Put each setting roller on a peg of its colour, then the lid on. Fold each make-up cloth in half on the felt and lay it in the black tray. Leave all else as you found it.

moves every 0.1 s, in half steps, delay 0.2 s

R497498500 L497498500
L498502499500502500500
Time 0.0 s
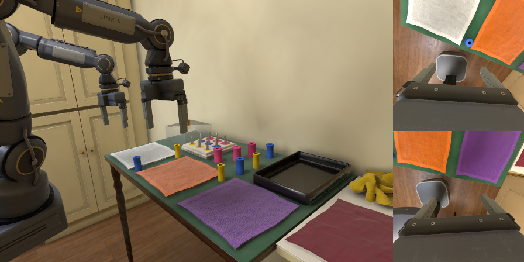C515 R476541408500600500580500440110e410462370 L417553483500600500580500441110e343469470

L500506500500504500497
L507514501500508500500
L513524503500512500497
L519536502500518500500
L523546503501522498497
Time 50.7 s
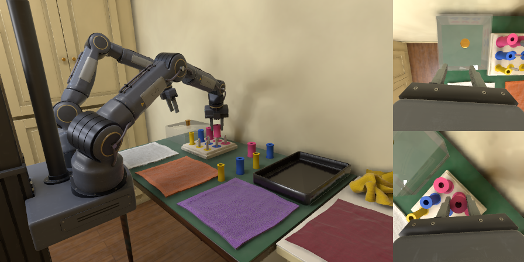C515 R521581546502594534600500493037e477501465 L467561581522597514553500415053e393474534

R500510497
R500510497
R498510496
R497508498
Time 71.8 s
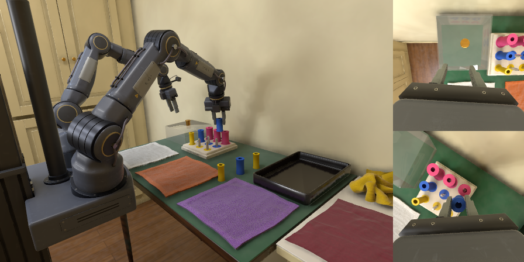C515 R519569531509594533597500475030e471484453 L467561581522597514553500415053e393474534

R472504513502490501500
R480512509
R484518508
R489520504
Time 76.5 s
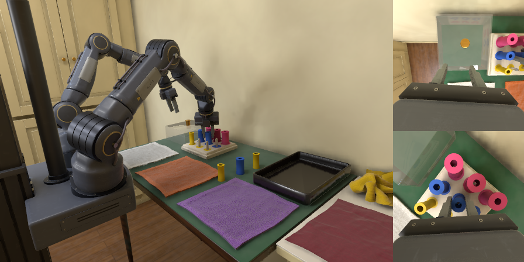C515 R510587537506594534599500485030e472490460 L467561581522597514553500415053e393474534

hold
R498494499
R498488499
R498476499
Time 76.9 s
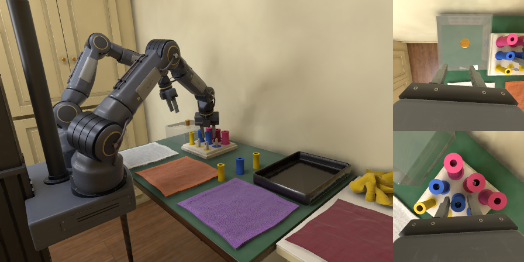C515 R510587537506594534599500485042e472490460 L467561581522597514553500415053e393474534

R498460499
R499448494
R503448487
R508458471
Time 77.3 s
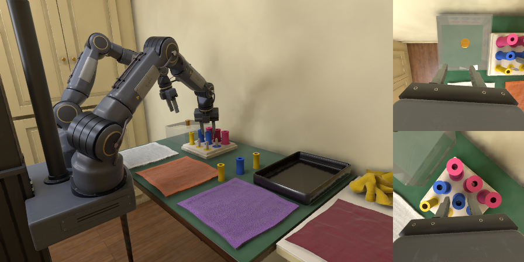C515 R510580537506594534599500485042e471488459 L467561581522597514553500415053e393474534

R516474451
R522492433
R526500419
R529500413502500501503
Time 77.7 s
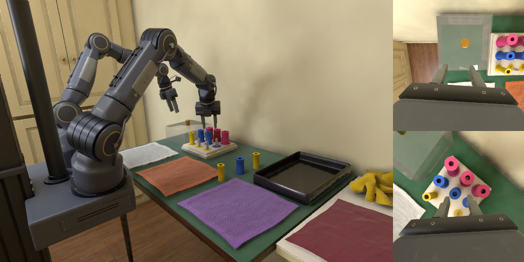C515 R512573530506594534599500485042e470483453 L467561581522597513553500415053e393474534

R530500408
R530502411500500500504
R531502410
R530502408500500500505
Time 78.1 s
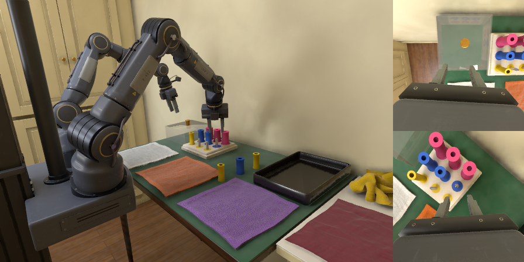C515 R519574512505594535599500485042e474478440 L467561581522597514553500415053e393474534

R528502410
R530502411
R531502410
R530502411
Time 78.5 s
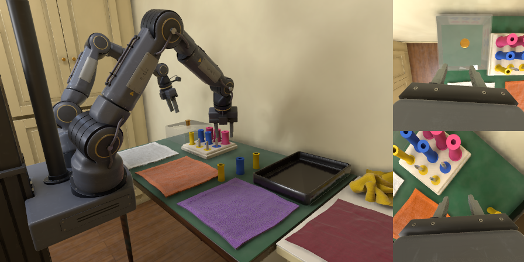C515 R525575493505594535599500484047e477475428 L467561581522597514553500415053e393474534

R527500414500500500503
R524502422e503498467
R520508437
R515520453
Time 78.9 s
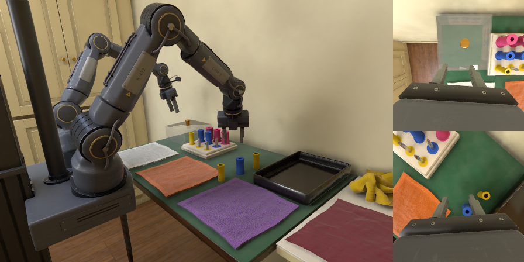C515 R532575475505594535599500484050e478474417 L467561581522597514553500415053e393474534

R512534466
R506544479
R502548491
R498548499
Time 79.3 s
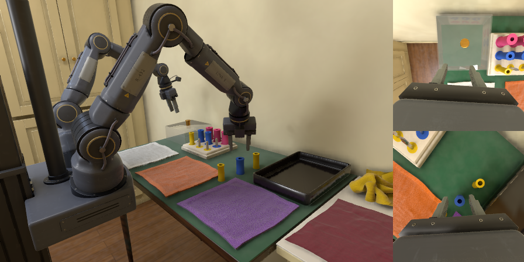C515 R535581466505594535599500484050e480475413 L467561581522597514553500415053e393474534

R497548500
R498542499
R498530499
R497516500
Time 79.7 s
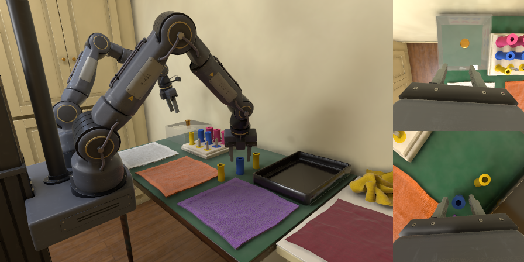C515 R535592466505594534599500485050e487481414 L467561581522597514553500415053e393474534

hold
R498500499
R498498499500500500497
hold
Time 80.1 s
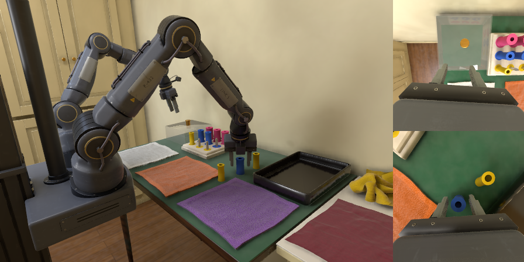C515 R535594466505594535599500484050e488482415 L467561581522597514553500415053e393474534

hold
R498498499500500500497
R498498499500500500497
hold
R498498499500500500497
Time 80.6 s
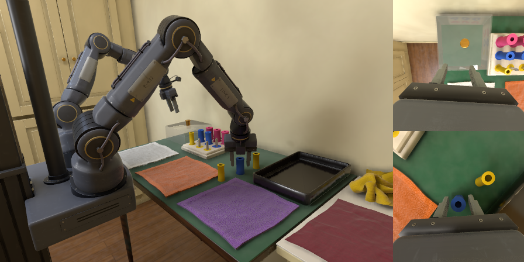C515 R535594466505594534599500485044e488482415 L467561581522597514553500415053e393474534

hold
R498498499500500500497
hold
R498500499500500500497
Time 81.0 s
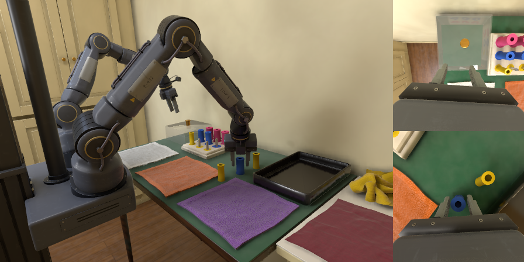C515 R535594466505594534599500485038e488482414 L467561581522597514553500415053e393474534

hold
R497498500500500500497
hold
R498498499498500499497
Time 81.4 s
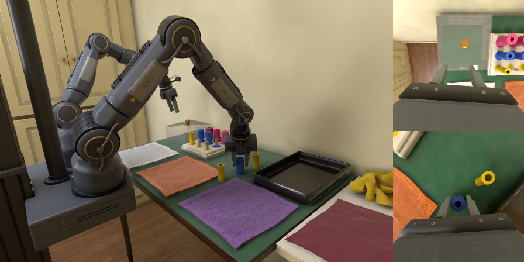C515 R535594466505594534599500484032e488482414 L467561581522597514553500415053e393474534

hold
R500498500500500500497
hold
hold
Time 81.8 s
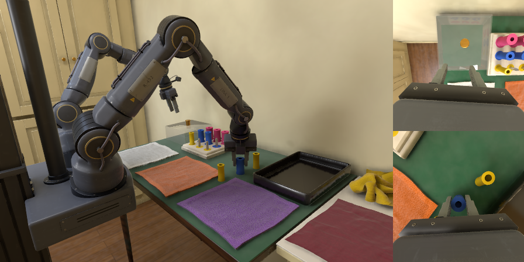C515 R535594466505594534599500485032e488482415 L467561581522597514553500415053e393474534

hold
R497492500
R498482499
R498464499
R498448499
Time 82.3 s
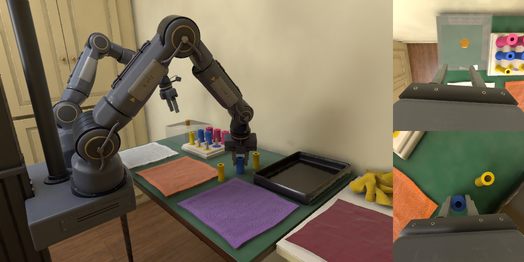C515 R535593466505594534599500485032e488482415 L467561581522597514553500415053e393474534

R497436500
R498430499
R498428503
R494432511
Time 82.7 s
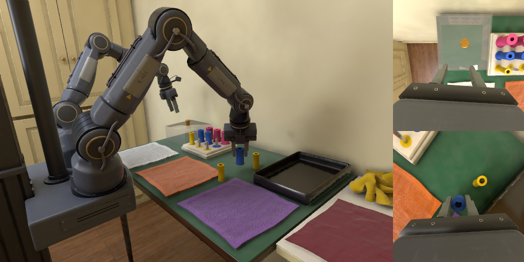C515 R535583466505594534599500484032e483477413 L467561581522597514553500415053e393474534

R489446532
R483464553
R477484574
R475492585
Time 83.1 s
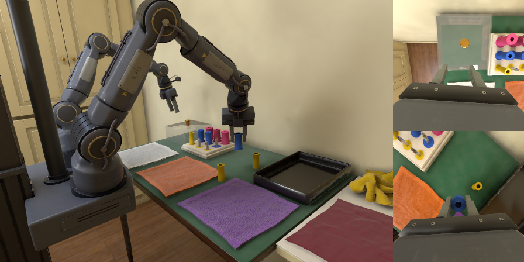C515 R534570470505594534599500484032e477472412 L467561581522597514553500415053e393474534

R473498588
R472498590
R472498590
R473498591501500498500
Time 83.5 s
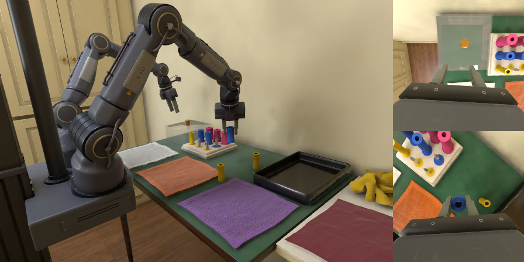C515 R529569488505594534599500484032e476473421 L467561581522597514553500415053e393474534

R473500591e493516566
R473500588
R475498582
R478498572
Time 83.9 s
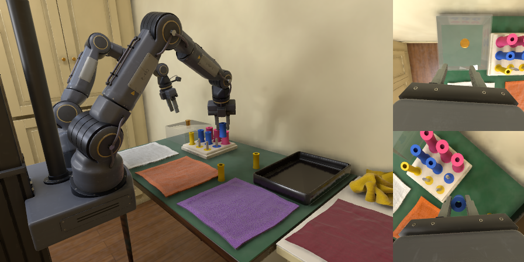C515 R523569507505594534599500484032e476476433 L467561581522597514553500415053e393474534

R483500556
R488502541
R490512528
R493520518
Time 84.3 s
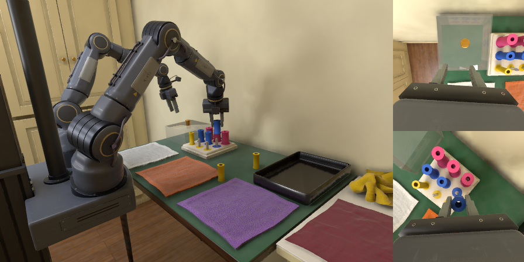C515 R519569522506594534599500484032e474480444 L467561581522597514553500415053e393474534

R497522510
R498518503
hold
hold
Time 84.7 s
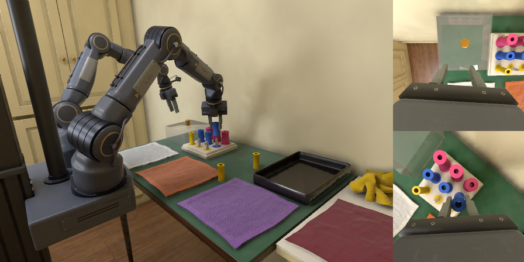C515 R518573526506594534599500484032e474482448 L467561581522597514553500415053e393474534

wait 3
R500502497
R500506497
R498510499
R500510500
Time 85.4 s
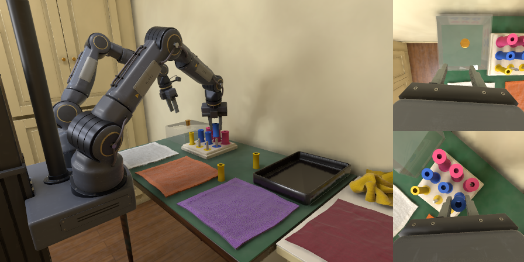C515 R518574525506594534599500484032e475483448 L467561581522597514553500415053e393474534

R498510499
R498510499
R498510499
R500510497
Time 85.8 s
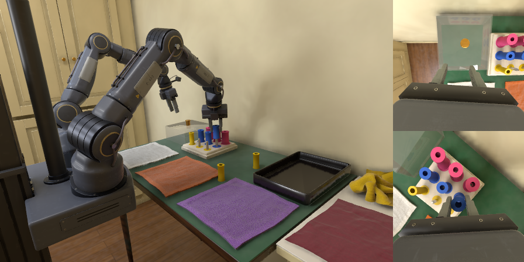C515 R518577526506594534599500484032e475484449 L467561581522597514553500415053e393474534

R500510497
R498510499
R498508499
R498508499
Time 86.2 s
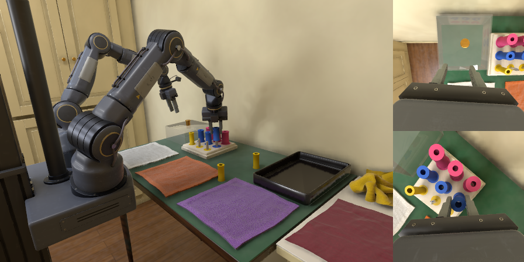C515 R518579525506594534599500484032e476485449 L467561581522597514553500415053e393474534

R498510499
R498510499
R498510499
R500510497
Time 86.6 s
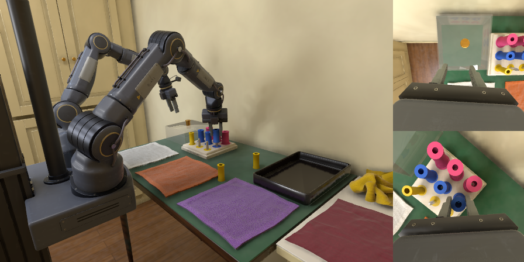C515 R518581526506594534599500484032e477486450 L467561581522597514553500415053e393474534

R500510497
R500510497
R498510499
R498508499
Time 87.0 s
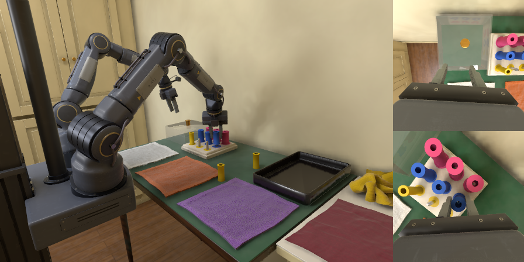C515 R518584526506594534599500485032e477487451 L467561581522597514553500415053e393474534

R498506499
R500506497
R500504497
R498504499
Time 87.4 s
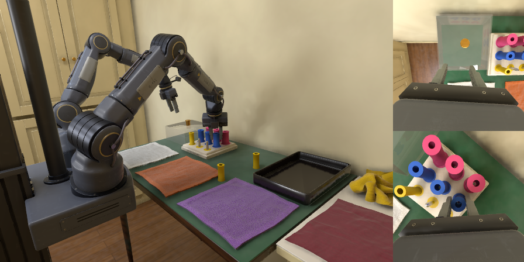C515 R518586526506594534599500484032e478488451 L467561581522597514553500415053e393474534

R498504499
R498504499
R498498499
hold
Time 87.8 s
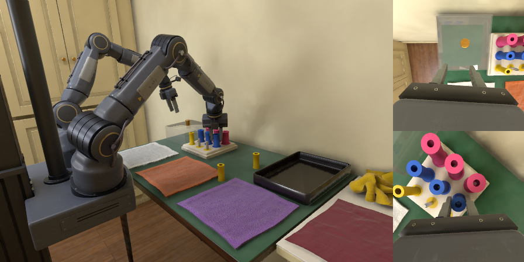C515 R518587526506594534599500484032e478488451 L467561581522597514553500415053e393474534

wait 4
R500498497500500500510
hold
hold
hold
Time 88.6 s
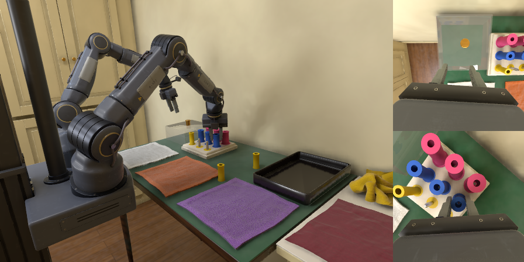C515 R518587526506594534599500484032e478488451 L467561581522597514553500415053e393474534

hold
R498494499
R498488499
R498474499
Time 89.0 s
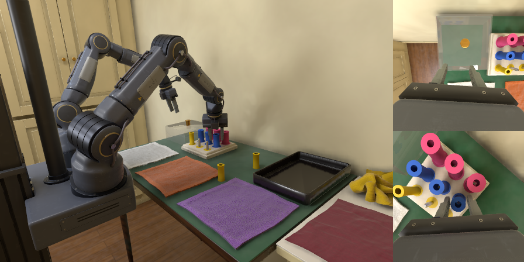C515 R518586526506594534599500484042e478488451 L467561581522597514553500415053e393474534

R500460497
R501448496
R503446493
R512458479
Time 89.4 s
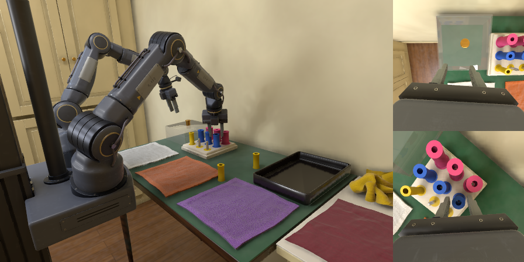C515 R518581526506594534599500484042e477486450 L467561581522597514553500415053e393474534

R524476460
R536490442
R545498431500500500503
R548500423
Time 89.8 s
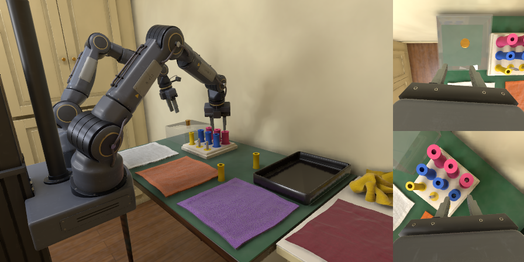C515 R522574520506594534599500484042e476482445 L467561581522597514553500415053e393474534

R550502422
R550502422
R550502425
R550502425
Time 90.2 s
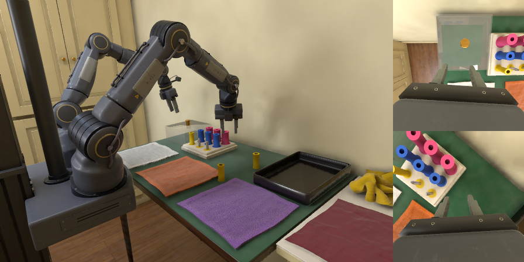C515 R533574504506594534599500484045e481481436 L467561581522597514553500415053e393474534

R551502423
R546502427
R543502430
R539506439
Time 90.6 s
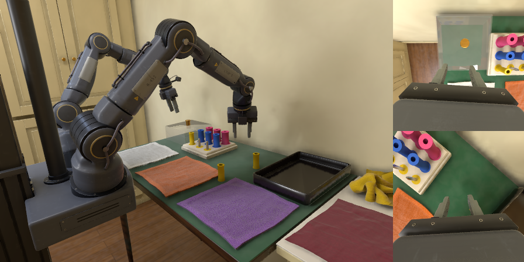C515 R543575489506594534599500485045e485482427 L467561581522597514553500415053e393474534

R532512451
R522524466
R512536479
R504544488
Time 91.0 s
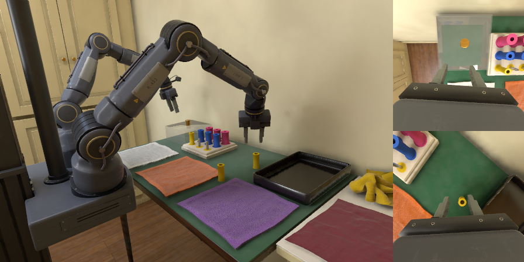C515 R552578476506594534599500484045e490485420 L467561581522597514553500415053e393474534

R501548493
R498548499
R497548500e515524517
R498538499e513520516
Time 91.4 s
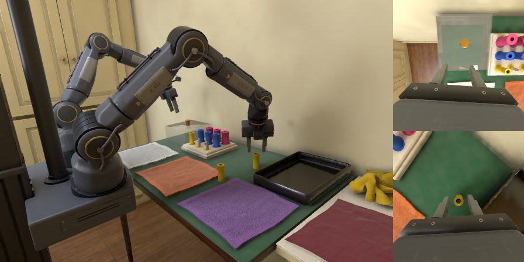C515 R553586475506594534599500485045e493488420 L467561581522597514553500415053e393474534

R497524500e511516509
R498512499
hold
hold
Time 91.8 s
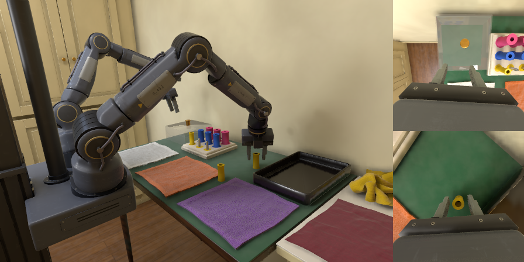C515 R552594475506594534599500485045e495492422 L467561581522597514553500415053e393474534

R498498499500500500497
hold
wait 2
R500498500500500500497
hold
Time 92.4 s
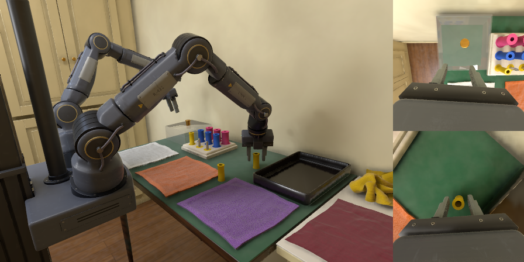C515 R552594475505594534599500484042e495492422 L467561581522597514553500415053e393474534

R497498500500500500497
hold
R498498499500500500497
R498498499
